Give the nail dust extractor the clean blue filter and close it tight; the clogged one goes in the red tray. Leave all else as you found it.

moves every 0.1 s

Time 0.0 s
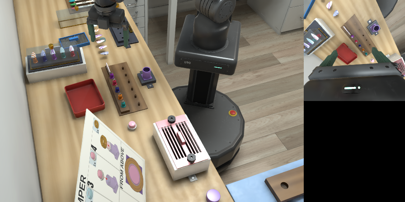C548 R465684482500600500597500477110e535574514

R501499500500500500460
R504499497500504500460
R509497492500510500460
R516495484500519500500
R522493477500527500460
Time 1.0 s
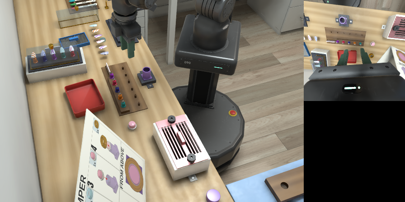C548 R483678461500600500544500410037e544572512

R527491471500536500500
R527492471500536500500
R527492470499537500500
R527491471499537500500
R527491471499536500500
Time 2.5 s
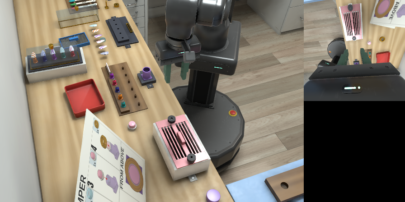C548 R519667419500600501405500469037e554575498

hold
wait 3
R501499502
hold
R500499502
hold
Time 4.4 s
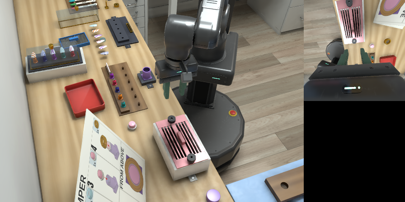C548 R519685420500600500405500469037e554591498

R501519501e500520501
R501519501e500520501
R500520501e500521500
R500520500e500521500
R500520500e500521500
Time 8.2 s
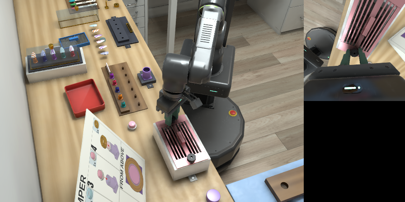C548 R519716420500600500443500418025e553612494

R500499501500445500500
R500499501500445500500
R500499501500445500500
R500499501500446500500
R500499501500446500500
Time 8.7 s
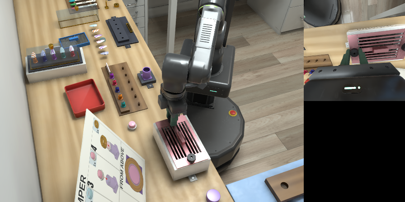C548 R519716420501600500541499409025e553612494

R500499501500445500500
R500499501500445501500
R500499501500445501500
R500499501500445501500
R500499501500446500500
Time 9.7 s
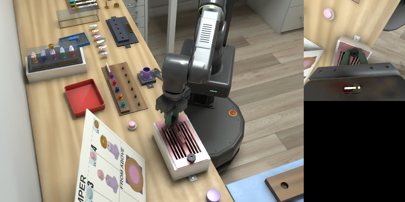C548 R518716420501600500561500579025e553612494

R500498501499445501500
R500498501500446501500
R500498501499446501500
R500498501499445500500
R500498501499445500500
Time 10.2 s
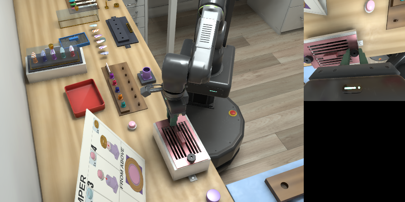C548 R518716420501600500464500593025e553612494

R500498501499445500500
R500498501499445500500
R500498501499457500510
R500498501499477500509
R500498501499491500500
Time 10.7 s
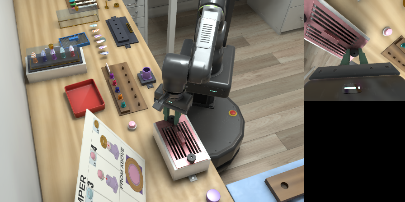C548 R518716420500600500411500547026e553612494

R500498501499496500500
R501499501500510500500
R501500501500532500500
R500500500500548500500
R500500501500554500500
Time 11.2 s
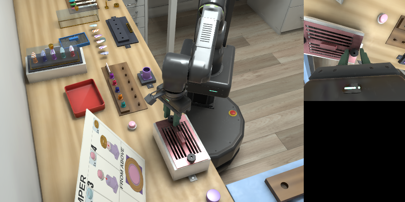C548 R518715420500600500444500583034e553612494

R500500501500554500500
R501499501500554500500
R501499501500554500500
R500499501500554500500
R500499501500554500500
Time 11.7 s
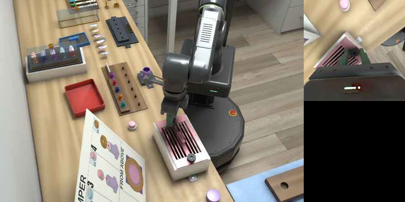C548 R518715420500600500541500591034e553612494

R500499501500554500500
R501500501499554500500
R500500501499554500500
R500499501500553499500
R500499500500553499500
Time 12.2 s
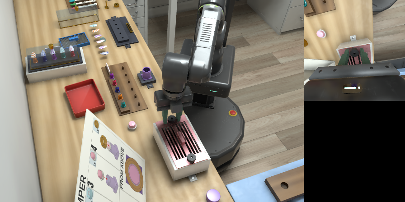C548 R518715420500600500599500514034e553612494

R501499501500554500500
R501499501500554500500
R500499501500554500500
R500500501500554499500
R500500501500554499500
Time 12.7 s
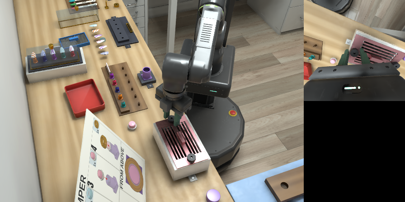C548 R518715420501600500564499423034e553612494

R500499501500554500500
R500499501500554500500
R501499501500554500500
R501499501500554500500
R501499500500554500500
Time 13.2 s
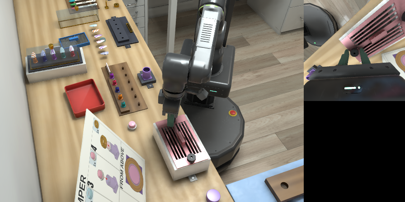C548 R519715420500600500468500405034e553612494

R500499501499554500500
R500500501499554500500
R500499501500541500478
hold
R500500501500502500500
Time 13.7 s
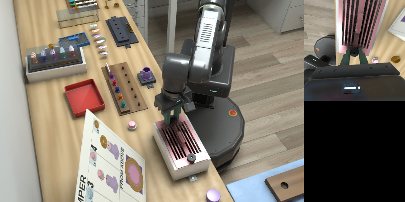C548 R518715420500600500416500445025e553612494

hold
hold
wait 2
R500500501500478500500
R500500501500455500500
R500500501500447500500
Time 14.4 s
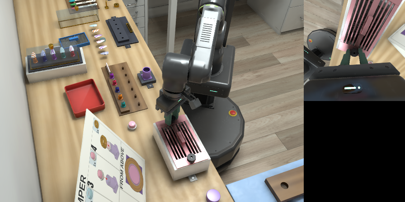C548 R518715420500600500439500421025e553612494

R500500501500447500500
R500500501500447500500
R500500501500447500500
R500500501500447500500
R500500501500447501500
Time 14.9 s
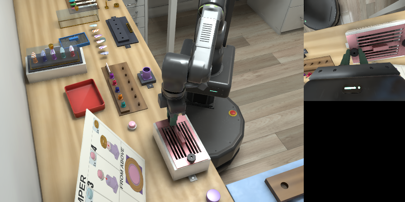C548 R518715420501600500533500406025e553612494

R500499501500447501500
R500499501500447500500
R500499501500447500500
R500499501500447500500
R500499501500447500500
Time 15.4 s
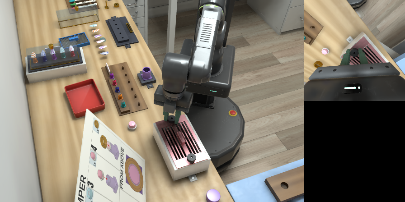C548 R519715420501600500597499477025e553612494

R500499501499447500500
R500499501499447501500
R500499501499447501500
R500499501500447501500
R500499501500447501500
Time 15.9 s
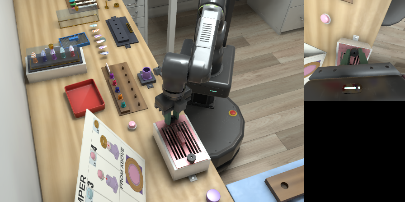C548 R519715420501600500573500569025e553612494

R500499501500447501500
R500499501499447501500
R500499501499447500500
R500499501499447500500
R500499501499447500500
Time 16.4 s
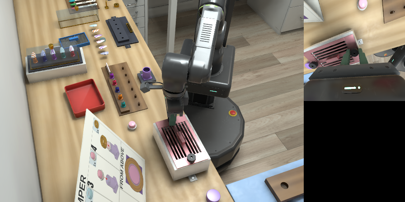C548 R519715420501600500482500598025e553612494

R500499501499447500500
R500499501499447500500
R500499501499450500510
R500499501499467500509
R500499501499486500500
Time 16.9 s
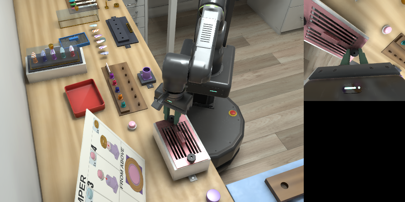C548 R519715420500600500413500549025e553612494

R500499501499495500500
R500499501499500500500
R501499501499520500500
R501500501500542500500
R500500501500552500500
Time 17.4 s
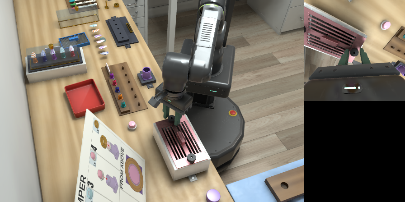C548 R519715421500600500429500570034e553612494

R500500500500554500500
R500499501500554499500
R501499501500554499500
R500499501500554500500
R500499501500554500500
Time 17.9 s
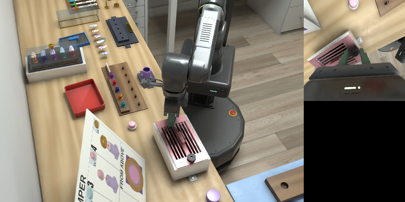C548 R518715420501600500522500598034e553612494

R500499501500554500500
R501499501500554500500
R501500501500554500500
R500500501500554500500
R500499501500554500500
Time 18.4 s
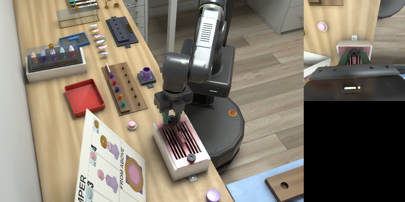C548 R518715420500600500595500533034e553612494

R500499501500554500500
R501499501500554499500
R501500501500553499500
R500500501500553500500
R500499500500554500500
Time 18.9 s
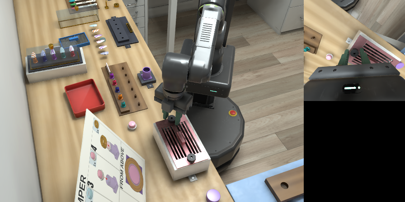C548 R518715421500600500578500438034e553612494

R500499500500554500500
R500499501500554500500
R500499501500554500500
R501499501499554500500
R501500501499554500500
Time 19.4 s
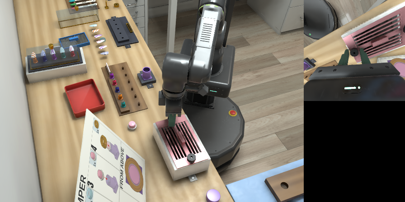C548 R518715420500600500488500401034e553612494

R500499501500554500500
R500499501500554499500
R500499501500550499478
R500499501500530500500
R500500501500508500500
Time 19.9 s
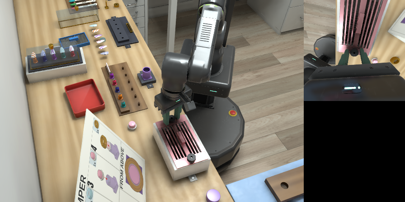C548 R518715420501600500417500445034e553612494

R501500501
hold
hold
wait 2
R500500501500478500500
R500499501500456501500
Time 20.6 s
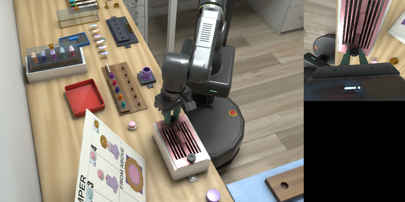C548 R518715420501600500425501434025e553612494

R500499501500447501500
R500499501499447500500
R501499501499447500500
R501499501499447501500
R501499501499447501500
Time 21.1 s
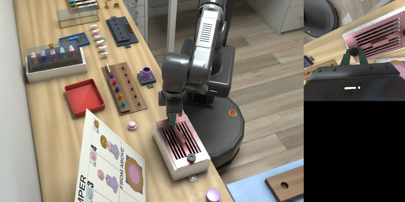C548 R518715420500600500514500401025e553612494

R501499501500447500500
R500499501500447500500
R500499501500447500500
R500499501500447500500
R500499501500447500500
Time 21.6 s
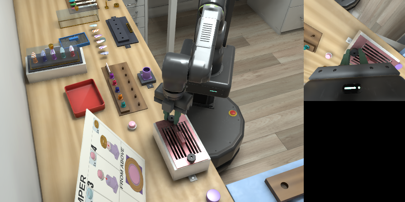C548 R518715420500600500591500458025e553612494

R500499501500447500500
R500499501500447500500
R500499501500447500500
R500499501499447500500
R500499501499447500500
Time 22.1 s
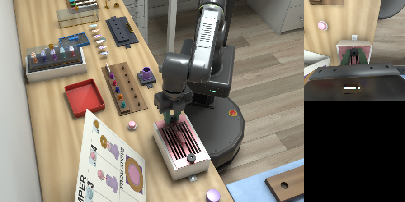C548 R519715420501600500585499553025e553612494

R500499501500447501500
R500499501500447501500
R500499501499447500500
R500499501499447500500
R500499501499447501500
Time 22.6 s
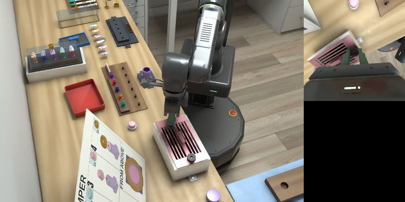C548 R519715420501600500502500600025e553612494

R500499501499447501500
R500499501499447500500
R500499501499447500500
R500499501499450500510
R500499501499467500509
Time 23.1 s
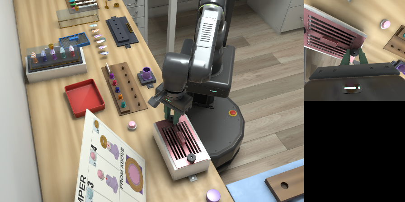C548 R519715420500600500418500557025e553612494

R500499501499486500500
R500499501499495500500
R500499501500500500500
R500500501500520500500
R501500500500542500500
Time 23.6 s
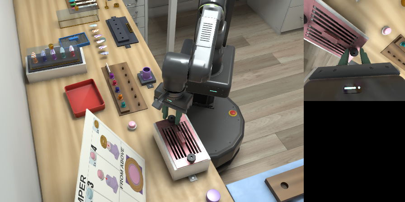C548 R518715421500600500417500556034e553612494

R501499501500552500500
R500499501500554500500
R500499501500554500500
R500500501500554500500
R501500501500554500500
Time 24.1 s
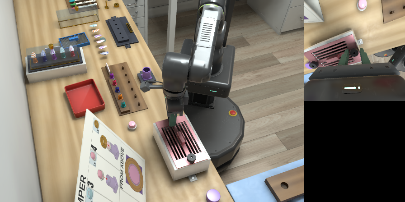C548 R518715420500600500502500600034e553612494

R501500501499554500500
R500499500499554500500
R500499501500554499500
R500499501500554499500
R500499501500554500500
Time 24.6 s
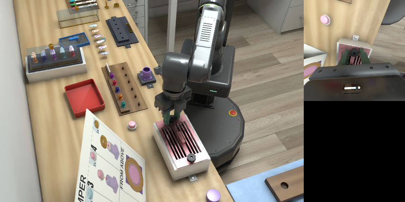C548 R518715420501600499586500551034e553612495

R501500501500553500500
R501500501500553500500
R500499501500554499500
R500499501500554499500
R500500501500554500500
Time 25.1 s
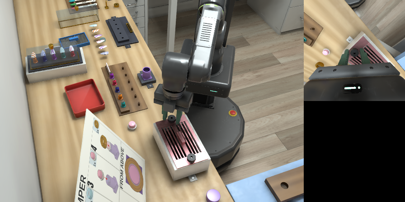C548 R518715420501600500589499454034e553612495

R501500501500554500500
R501499501500554500500
R500499501500554500500
R500499501500554500500
R500500501500554499500
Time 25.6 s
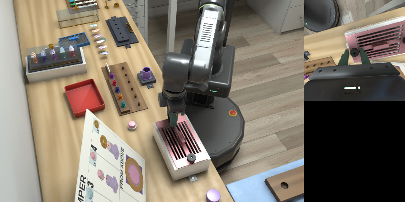C548 R518715421500600500508500400034e553612494

R500500500499554499500
R500499500500554500500
R501499501500554500500
R501500501500550500478
R500499501500529500500
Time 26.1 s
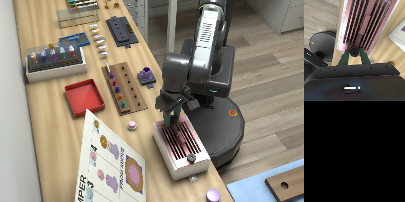C548 R519715420501600500421500439034e553612494

R500499501
hold
hold
hold
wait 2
R500499501499479500500
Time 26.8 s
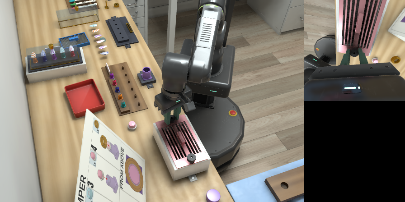C548 R518715420501600500417501445025e553612494

R500499501499458500500
R500499501500450501500
R500499501500450501500
R500499501499451500500
R500499501499451500500
